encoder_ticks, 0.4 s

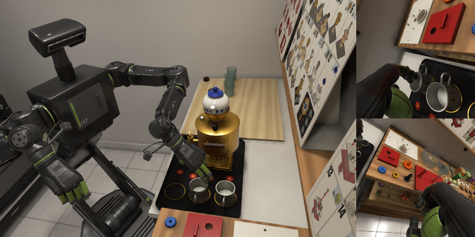R joints 100 81 -77 133 -102 83 -128, 392 -301 257, 0 0 -100, 100 0 0, 8, tips 17 31 106, 18 64 108, 7 43 74, -10 41 66, -22 39 60. L joints 92 15 -98 86 52 -81 61, 573 37 131, 4 31 -95, -98 18 2, 82, tips 15 2 125, 24 -95 126, 6 -95 126, -10 -40 66, -21 -40 59. Torso joints 374. Base. Camera 959 -502 827, -52 64 -56, 82 56 -12
3187,2973,1173,3558,887,2990,586,8,17,31,106,18,64,108,7,43,74,-10,41,66,-22,39,60,3094,2214,933,3032,2639,1131,2739,82,15,2,125,24,-95,126,6,-95,126,-10,-40,66,-21,-40,59,374,0,0,2048

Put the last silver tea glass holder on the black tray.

3185,2974,1172,3559,885,2988,587,8,17,31,107,18,63,108,7,43,74,-10,41,66,-21,39,60,3196,2230,1002,3026,2751,1086,2658,86,15,4,124,24,-97,126,6,-97,126,-10,-40,65,-22,-39,58,375,0,0,2048
